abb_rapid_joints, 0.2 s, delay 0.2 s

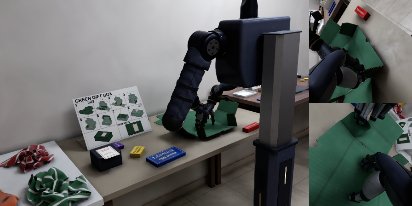R joints 47 36 -86 83 87 -41 -57, 436 -98 19, 2 -5 -100, -1 100 -5, 79, tips 15 -1 124, 21 94 125, 4 94 125, -12 95 122, -28 96 107. L joints 7 26 -47 114 33 -66 -40, 343 32 75, 20 10 -98, -6 99 9, 0, tips 16 -40 124, 23 -52 125, 6 -52 125, -10 -40 59, -21 -40 53. Torso joints 830. Base. Camera -809 959 658, 84 -47 -28, -50 -86 -7
T_ROB_R: MoveAbsJ [46.7,36.1,-86.3,82.9,86.5,-40.6,-56.8], vmax, fine, tool0;
T_ROB_R: g_MoveTo 79.2;
T_ROB_R: Set_thumb [15.3,-0.7,124.3];
T_ROB_R: Set_index [21.0,93.5,125.4];
T_ROB_R: Set_middle [3.7,93.5,125.1];
T_ROB_R: Set_ring [-12.4,95.0,121.9];
T_ROB_R: Set_little [-27.9,96.1,106.6];
T_ROB_L: MoveAbsJ [6.9,26.2,-47.5,113.9,33.3,-65.8,-40.1], vmax, fine, tool0;
T_ROB_L: g_MoveTo 0.0;
T_ROB_L: Set_thumb [16.1,-39.7,123.9];
T_ROB_L: Set_index [22.6,-52.3,125.3];
T_ROB_L: Set_middle [6.3,-52.1,124.8];
T_ROB_L: Set_ring [-9.5,-39.6,58.8];
T_ROB_L: Set_little [-21.0,-39.6,53.4];
Set_torso [829.7];
Set_base [0.0,0.0,0.0];

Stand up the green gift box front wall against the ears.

T_ROB_R: MoveAbsJ [46.9,34.7,-87.4,80.9,85.3,-41.6,-55.7], vmax, fine, tool0;
T_ROB_R: g_MoveTo 84.9;
T_ROB_R: Set_thumb [15.4,-0.8,124.3];
T_ROB_R: Set_index [21.1,94.1,125.4];
T_ROB_R: Set_middle [2.3,103.5,126.9];
T_ROB_R: Set_ring [-12.5,95.3,121.9];
T_ROB_R: Set_little [-27.9,96.2,106.6];
T_ROB_L: MoveAbsJ [18.4,21.5,-44.3,98.6,52.9,-75.9,-43.1], vmax, fine, tool0;
T_ROB_L: Set_thumb [18.4,-65.8,111.7];
T_ROB_L: Set_index [19.8,-39.1,119.4];
T_ROB_L: Set_middle [5.4,-40.7,118.2];
T_ROB_L: Set_ring [-9.9,-40.6,57.0];
T_ROB_L: Set_little [-20.9,-40.2,52.5];
Set_base [0.1,0.0,0.0];
